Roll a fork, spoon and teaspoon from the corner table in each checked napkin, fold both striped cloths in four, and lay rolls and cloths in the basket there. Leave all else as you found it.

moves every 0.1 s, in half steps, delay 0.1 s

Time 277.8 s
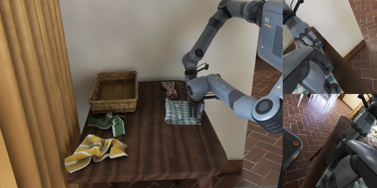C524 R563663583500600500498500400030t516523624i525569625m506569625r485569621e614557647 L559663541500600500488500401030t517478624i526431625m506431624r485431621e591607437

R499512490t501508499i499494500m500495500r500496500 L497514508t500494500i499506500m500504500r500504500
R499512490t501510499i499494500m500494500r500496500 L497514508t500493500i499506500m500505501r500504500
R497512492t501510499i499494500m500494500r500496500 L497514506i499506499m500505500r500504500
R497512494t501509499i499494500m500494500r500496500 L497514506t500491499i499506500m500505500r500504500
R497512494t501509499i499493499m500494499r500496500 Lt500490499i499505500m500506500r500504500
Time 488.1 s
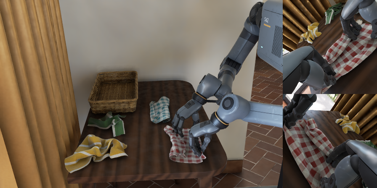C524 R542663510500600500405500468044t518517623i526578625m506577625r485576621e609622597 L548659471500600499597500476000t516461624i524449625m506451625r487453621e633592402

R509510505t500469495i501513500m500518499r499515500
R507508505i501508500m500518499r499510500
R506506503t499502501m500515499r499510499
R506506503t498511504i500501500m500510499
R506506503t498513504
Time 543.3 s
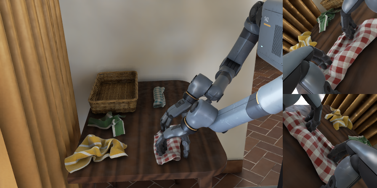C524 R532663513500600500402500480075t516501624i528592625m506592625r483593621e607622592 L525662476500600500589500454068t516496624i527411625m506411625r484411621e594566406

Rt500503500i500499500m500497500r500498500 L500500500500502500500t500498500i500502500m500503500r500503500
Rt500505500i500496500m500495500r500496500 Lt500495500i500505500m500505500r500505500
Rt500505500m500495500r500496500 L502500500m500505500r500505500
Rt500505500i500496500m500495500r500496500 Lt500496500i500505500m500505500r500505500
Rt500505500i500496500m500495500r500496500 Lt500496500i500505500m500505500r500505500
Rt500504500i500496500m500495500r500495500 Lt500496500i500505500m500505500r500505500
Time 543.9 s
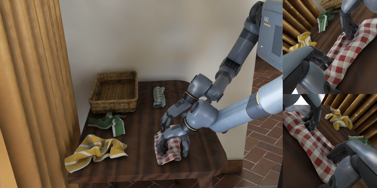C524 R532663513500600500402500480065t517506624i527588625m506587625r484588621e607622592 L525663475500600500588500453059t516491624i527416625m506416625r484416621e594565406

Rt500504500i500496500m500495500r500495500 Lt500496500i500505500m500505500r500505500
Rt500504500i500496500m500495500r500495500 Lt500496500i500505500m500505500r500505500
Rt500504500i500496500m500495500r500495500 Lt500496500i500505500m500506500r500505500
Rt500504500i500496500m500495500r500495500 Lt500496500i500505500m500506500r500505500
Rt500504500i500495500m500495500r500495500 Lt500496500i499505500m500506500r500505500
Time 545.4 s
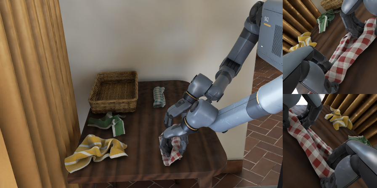C524 R532663513500600500402500480025t517522624i525566626m506561625r486562621e607622592 L525662476500600500588500453018t517475624i525440625m506441626r486441621e594565406

Rt500503499m500494499r501494499 Li499508500m500502499r500505500
Rm500493499r501493499 Li499507499r500505500
Rm500493499r501494500 Li499509498r500505500
Rm500494499r500495500 Lt500492499i499506498m500503499r501506500
Rm500493499r500494500 Lt500488497i499507497m500504498
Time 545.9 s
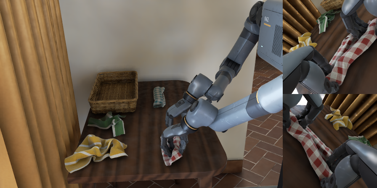C524 R532663513500600500402500480022t516521624i525564625m506555625r487554621e607622592 L525662476500600500588500453014t517476624i524446626m506444625r487447621e594565406

Rt501509499i500495499m500498499r500498499 Lt501483496i499509496m500505498
Rt501514498i499492498m500497498 Lm500504499
Rt502518497i499490497m500497498 Lr500505498
Rm500496498r500499500
R500502500i499491498r500498500 Lt501485497i499507498m500504499
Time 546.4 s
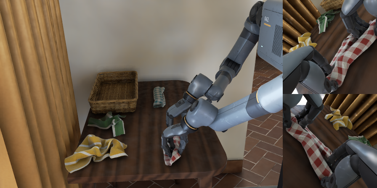C524 R532663513500600500402500480013t516526624i525561625m506551624r487551621e607622592 L525662476500600500588500453007t517472624i524450624m506447624r487449622e594565406

Rt501512497m500497499 Lt501485496
Rt502511497m500497499r500498500 Li499507498
Rt502511497i500494498m500497499r500498500 Lt501484496i499507497m500504499
Rt502509498m500497499r500497500 L502506498
R500502500 Li499507497r500502499
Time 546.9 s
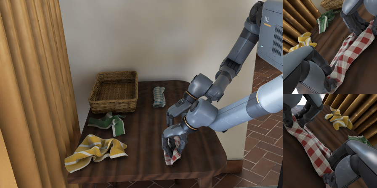C524 R532663513500600500402500480003t516532622i524556624m506548623r487550621e607622592 L525662476500600500588500453002t517468623i524451624m506449624r487452621e594565406

Rt502508498i500495498m500497499
Rt502508498
hold
hold
Rt502509498m500497499
hold
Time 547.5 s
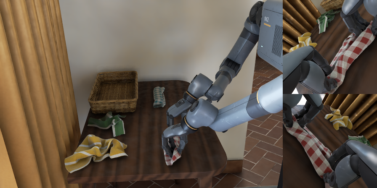C524 R532663513500600500402500480002t516533622i524555624m506548624r487548621e607622593 L525662476500600500588500453001t517468623i524451624m506450624r487452621e594565406

Ri500494499 L504506498
hold
Rm500496499
Rt502510498i499493498
hold
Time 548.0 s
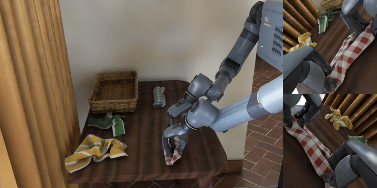C524 R532663513500600500402500480001t516533623i524555625m506547624r487548621e607622593 L525662476500600500588500453001t517468623i524451624m506450624r487452621e594565406

hold
Rt502511497i499493497
hold
hold
R500500500
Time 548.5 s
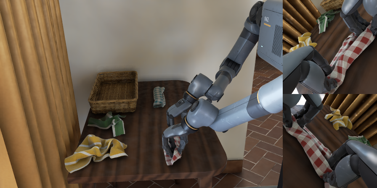C524 R532663513500600500402500480001t516533623i524554624m506547625r487548621e607622593 L525662476500600500588500453001t517468623i524451624m506450624r487452621e594565406

L502504498
R500500500
hold
hold
hold
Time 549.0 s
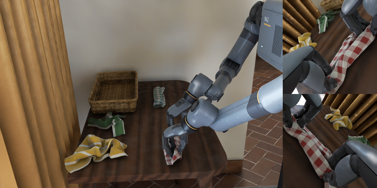C524 R532663513500600500402500480000t516534623i524554624m506547625r487548621e607622593 L525662476500600500588500453001t517468623i524450625m506449624r487453621e595565406

Lt501488497
hold
Li499508497m500503499
hold
Lm500504498
Lt501487496i499509496
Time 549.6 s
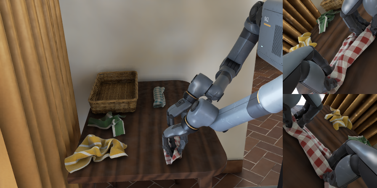C524 R532663513500600500402500480000t517534623i524554624m506547625r487548621e607622593 L525662476500600500588500453001t517468624i524450625m506450624r487453621e595565406

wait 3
R502494500 L502498500
R502486502 L504492500
R502484504 L506488499
R502484502 L506484501t501491498i499507498m500503499
R502482502 L506482501t500494498i500505498m500502499
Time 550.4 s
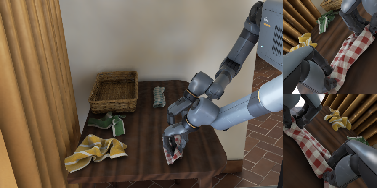C524 R532661514500600500402500480000t517535623i524552624m506547625r487547621e607622593 L526660476500600500588500453001t517467623i524450625m506450624r487453621e595564405

R502482502 L506484501
R502484504 L506484503
R502484502 L504484504t501494499
R504482502 L504484502
R504484502 L504484502
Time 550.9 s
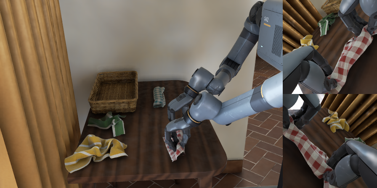C524 R533656514500600500402500480000t517535623i524552624m506547625r487547621e607621593 L528656477500600500588500453001t517468623i524450624m506450624r487453620e596561404

R502490502 L504490502
hold
hold
hold
hold
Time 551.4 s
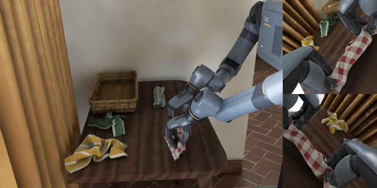C524 R533654514500600500402500480000t517535623i524552624m506547625r487547621e607621593 L528653477500600500588500453001t517468624i524450624m506450624r487454620e597559403

R512500519500498500500 L514500518500498500500
R523500540500496500500e521500544 L526500537500496500500e493512505
R528500549500494500500 L534500546500494500500e489512507
R526500549500494500500 L532498547t500492498i500506498e489518509
R524500550500496500500 L532500547500496500500t501491498m500502499e491524509
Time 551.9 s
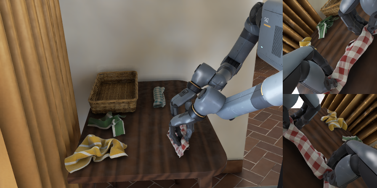C524 R537654521500600500403500477000t517535623i524552624m506547625r487547621e611621601 L533654483500600500589500455001t517468624i524450624m506450624r487454620e595561404

R524500550500496500500 L532502547500496500500t501493498e486524514
R522500552500496498500 L528502547498496500500
R520502554500496498500 L528500551500496500500t500494498i500505498
R521502556500494500500 L528500551500496500500t500492498i500506498
R521500556 L528500551500496500500t501491498i499506498
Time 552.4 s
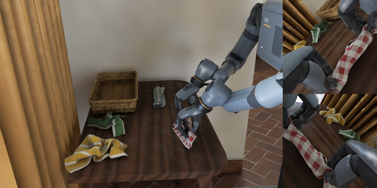C524 R544654537500600500404500472000t517535623i524552624m506547625r487547621e623616617 L542654498500600500591500459001t517468624i524451625m506450624r487454620e590570410

R523500556502496500500 L528500553500496500500t501490497i499507497m500503499
R521500558502496500500 L527500555500496500500t501489497i499508497e472528535
R519500560500496500500 L527500557500496500500t501487496m500504498e470528540
R519500560500494500500 L527500555498496500500i499509496e473530543
R519498560 L527502555498496500500e475532545
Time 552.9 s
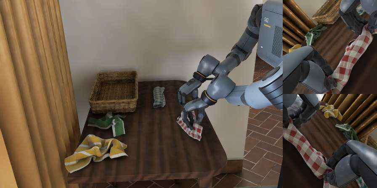C524 R549654551500600500405500469000t517535623i524552624m506547625r487547621e631609627 L548654512500600500593500463001t517467624i524451625m506450625r487454620e585576417

R519498560500496500500 L525502558500496500500e475530547
R517500558500496498500 L523502558500496500500
R515500561500496498500 L519500558500496500500
R515500563 L517500558
R513500563 L515500561500498500500e480522557
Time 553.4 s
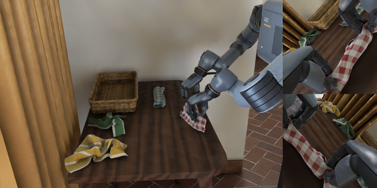C524 R554654567500600500406500465000t517536623i524552624m506547625r487547621e641595638 L555654528500600500594500467000t517467624i524450625m506450624r487454620e578585431

R511500563e523436527 L511500561e481520561
R508500566500498500500 L509500563e485518562
R506500566 L508500566e487518564
R504500566 L506500566500500502500e490516566
R504500566 L505500564e493514563
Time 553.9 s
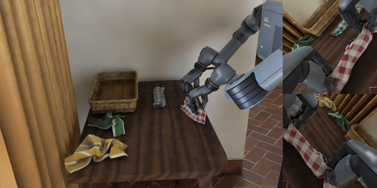C524 R557654584500600499407500464000t517536623i524552624m506547625r487547621e648578645 L558654545500600499595499468000t517467624i524450625m506450624r487454620e574591447

R504500566 L506498566e495510565
R503500564 L503500562e497508563
R503500562 L501500560e501506560
R503500558502498500500 L503500558e503506558
R502498554 L503498556e505504556
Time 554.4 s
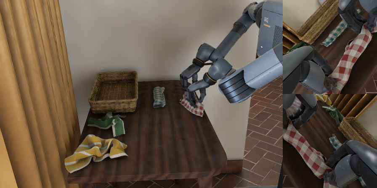C524 R558654602500600499407500464000t517536623i524552624m506547625r487547621e649563648 L559654563500600499595500468000t517467624i524450625m506450624r487454620e573594465

R502498550 L502498552500498500500e506502552
R504498548 L504498548e508500547
R507500545 L503500546e509500543
R507500543 L503500544e507496541
R504500538 L503500540e501486540
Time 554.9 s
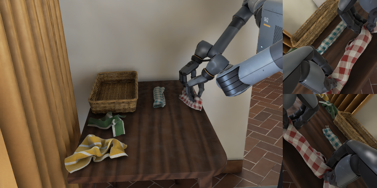C524 R559654616500600500407500463000t517536623i524552624m506547625r487547621e648552648 L560654577500600499595499469000t517467624i524450625m506450624r487454620e575595479

R500500534 L500500534e494474537
R495500527 L495500529e494472531
R488502521 L488500521e497478525
R484504516 L482502516e496482517
R477504513 L477504513t501489497i499508497m500503499e496484515
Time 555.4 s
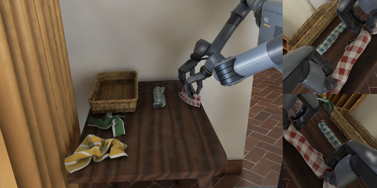C524 R559655624501600500407501463000t517536623i524552624m506547625r487547621e644546648 L560654586500600499595499469000t517467624i524450625m506450624r487454620e574589489

R477506507 L477506509t501488497i499509497m500504499e497488508
R476506505 L474506505t501489497i499508497
R476506503 L474508501t501490497m500503498
R476506501 L476508501502500502500t501492498i500504498m500503498
R478508501 L478508499m500502499
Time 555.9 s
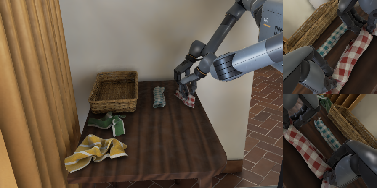C524 R552656627501600500407501463000t517536623i524552624m506547625r487547621e638547649 L553656589500600499595499469001t516468624i524452624m506451625r487454620e574587492

R480508500 L480508498500500500500
R482506500 L482506500
R484506500 L484506500m500503499
R486508500 L486508500
R486508500 L488508499
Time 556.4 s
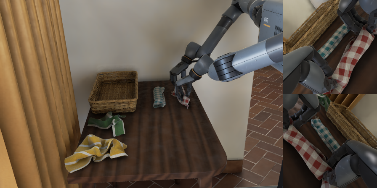C524 R547659627501600500407501463000t517536623i524552624m506547625r487547621e633551649 L548658589500600499595500469001t516469624i524452624m506450625r487454620e574587492

R488506499 L488506499
R490506499 L490506497
L494504497
hold
R500498500
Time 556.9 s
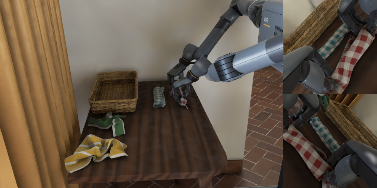C524 R544661627501600500407501463000t518536623i524552624m506547625r487547621e632554649 L545660588500600499595500469001t516469624i524453624m506451625r487454620e575588493

hold
hold
Rm500497498r500501500 L500500500i500503499m500502499r500499500
R500500500t500502499i500503501m500505500r499508501 Lt501497499i500495501m500495500r499492501
Rt499489501i501516502m500521503r498519502 Lt500507499i502481502m500482501r498480502
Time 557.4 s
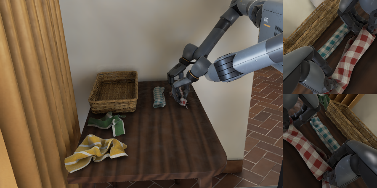C524 R544660627501600500407501463000t518536623i524552624m506548625r487547621e632554649 L545660588500600499595500469001t516469624i524452624m506451625r487453620e575588493

R500500500t499480501i502520501m500530502r498527501 Lt500514499i502474501m500472501r498473501
Rt499481501m500521500r498519499 Lt500514500m500480500r498479500
Ri501513499m500511497r499509498 L500500500i501486498m500490498r499489499
Rt500495500i501508500m500504498r499506499 Li501494499r500496499
hold
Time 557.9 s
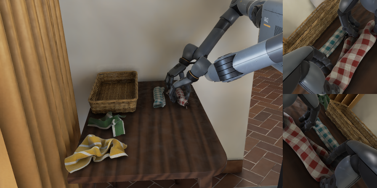C524 R544661627501600500407501463041t516517624i526573625m506576626r485574621e632554649 L545660588500600499595500469040t517482623i526426625m506424625r485425621e575588493

Lm500499500r500499500
hold
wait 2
R500502500
L500502500
hold
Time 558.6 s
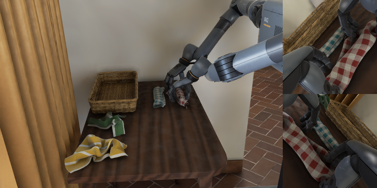C524 R544661627501600500407501463047t516515624i526578625m506578625r485579621e631554649 L545660588500600499595500469043t517483623i526424624m506423624r485423621e575588493

R500502500
hold
hold
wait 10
R500488498 L500492500
R500478498 L500484500
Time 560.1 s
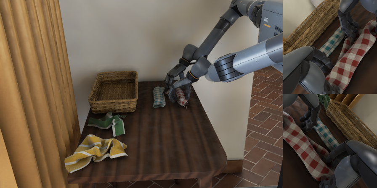C524 R544661627501600500407501463047t516515624i526578625m506578625r485579621e631555649 L545661589500600499595500469043t517483623i526424624m506423624r485423621e575588493

R500474500 L502478498
R502474500 L502474498e489482495
R502474502500504500500 L500470500e484470498
R502474504500508502500 L500466498e480462498
R506474517500516500500 L501462492e479462490
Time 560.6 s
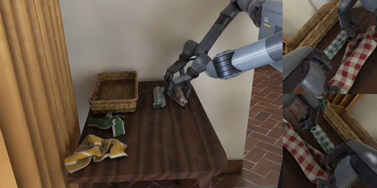C524 R544654627500600500406500465047t516515624i526578625m506578625r485579621e632547649 L545654588500600500595500469043t517483623i526424624m506423624r485423621e571582492

R508472533500522500500 L500456486e478462484
R509474539500522500500 L500456482e481468478
R509476543498520500500 L502456480
R508480537500516500500 L502466484
R505490522 L501484492
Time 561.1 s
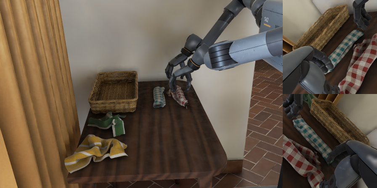C524 R546647635500600500402500481047t516515624i526578625m506578625r485579621e637542648 L545643585500600500595500469043t517483623i526424624m506423624r485423621e567575487

hold
L500500500
R500500498500500500500
R503500506500502500500t500506500i499495500m500495500r500495500 L502504500t500505500i500495500m500495500r500495500
R505502522500504500500t500512500i499489500m500489500r501489500 L506512501t500507500i501492500m500493500r499493500
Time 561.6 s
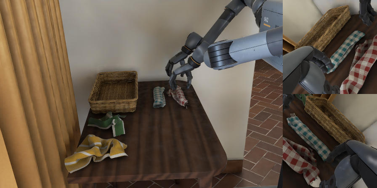C524 R546646638500600500401500485047t516515624i526578625m506578625r485579621e638541648 L545641584500600500595500469043t517483623i526424624m506423624r485423621e566574486

R504504532500506500500t500513500i499487500m500488500r501488500 L509520505m500494500
R502506534500508500500t500511500i499487500m500487500r501487500e506508501 L509522505i500497500
R502508532500508500500t500509500i499493500m500494500r501494500e510516503 L508522503
R503508526500508500500t500503500i500495500m500494500r501494500e508514503 L508522503t500501500r500499500
R503508522500508500500t500504500 L506522503
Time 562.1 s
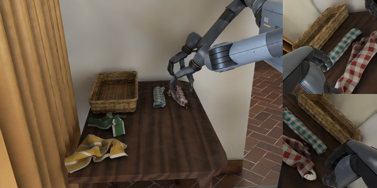C524 R547648646500600500400500490015t517531624i525562625m506562625r486563621e639542648 L547646584500600499595500469057t517490623i527416624m506416624r484416621e568577487

R502510520500508500500t501503499i500496499m500497499 L504522502
R500512514500508500500t500502500i500499500m500499500 L504524500
R501514508500506500500 L502524500
R500516504500504500500i500501500 L500524500
R500520502 L500524500e505506505
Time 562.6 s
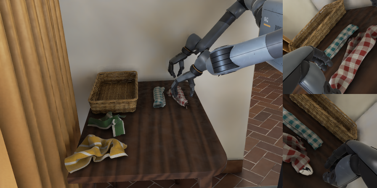C524 R547651650500600500400500498008t517534624i525559625m506559625r486559621e641547649 L548652585500600499595500469058t516490624i527416624m506416624r484416621e570580489

R500526500 L500526500e505506505
R500528500 L500524500e505508505
R500528500 L500522498
R500524500 L500518498
R500520498 L500516500
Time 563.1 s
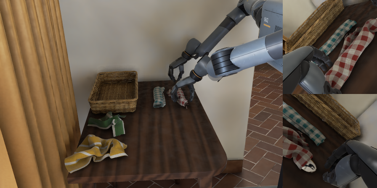C524 R547658651500600500400500498008t517534624i525559625m506559625r486559621e642555649 L548659585500600499595500469058t516490624i527416624m506416624r484416621e571582490

R500516498 L500514500
R500512500 L500510500
R500508500 L500508500
R500506500 L500506500
hold
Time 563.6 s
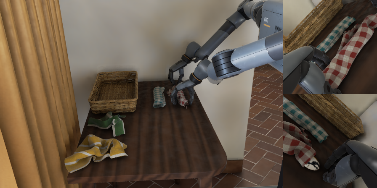C524 R547662650500600500400500498008t517534624i525559625m506559625r486559621e642560649 L548663585500600499595500469058t516490624i527416624m506416624r484416621e572584491

hold
hold
Lt500495500i499505500m500505500r500505500
L502500500
L502500502t500495500i500505500m500505500r500505500
Lt500496500i500505500m500505500r500505500
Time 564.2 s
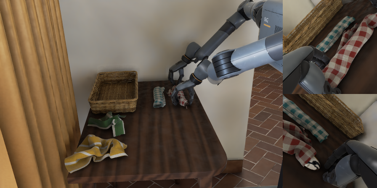C524 R547662650500600500400500498008t517534624i525559625m506559625r486559621e642560649 L548663585500600499595500469050t516487624i527420625m506420624r484420621e572584491

L500500502t501496500i500505500m500505500r500505500
L500500502t501496500i500505500m500505500r500505500
L500500502t501496500i500505500m500505500r500505500
L500500502t500496500i500505500m500505500r500505500
Lt500496500i500505500m500505500r500505500
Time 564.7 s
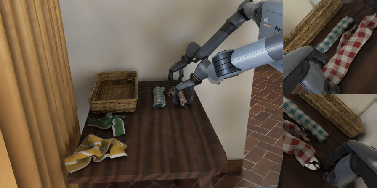C524 R547662650500600500400500498008t517534624i525559625m506559625r486559621e642560649 L549663586500600499595500469038t517483624i526428625m506428624r485428621e572584492

Lt500495500i500505500m500505500r500505500
L500502502t500495500i500505500m500505500r500505500
Lt500495500i500505500m500505500r500505500
Lt501494500i500505500m500505500r500505500
R500500500 Lt501494500i499506500m500505500r500505500
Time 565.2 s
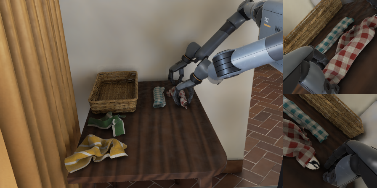C524 R547662650500600500400500498008t517534624i525559625m506559625r486559621e642560649 L549663586500600499595500469028t516479624i525433625m506436624r486435621e573584492

L500502500t500493500i499507500m500505500r500505500
Lt500492499i499508499m500505500r500505500
Lt500497499i500504499m500506500r500505500
Lm500507499r500505500
L502502500m500505499r500506500
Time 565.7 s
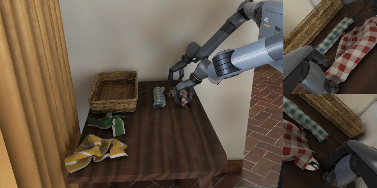C524 R547662650500600500400500498008t517534624i525559625m506559625r486559621e642560649 L548663586500600500595500469023t516478624i525437625m506441626r487444621e573584492

Lt501491499i500506499m500503498r500503500
Lt501486498i499508498m500503498
hold
Lt501488498i499507498r500501499
Lt501488498m500504498
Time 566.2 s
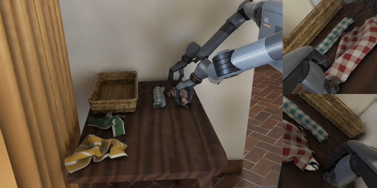C524 R547662650500600500400500498008t517534624i525559625m506559625r486559621e642560649 L549663586500600500595500469021t517478624i525438626m506441626r487446621e573584492

hold
hold
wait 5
R501500494
R503500490
R503500488
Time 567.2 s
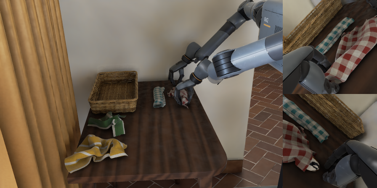C524 R547662649500600500400500498008t517534624i525559625m506559625r486559621e642560649 L549663586500600500595500469021t517478624i525438626m506441625r487447621e573584492

R501500488
R501500488
R501500488
R501500488
R499500488
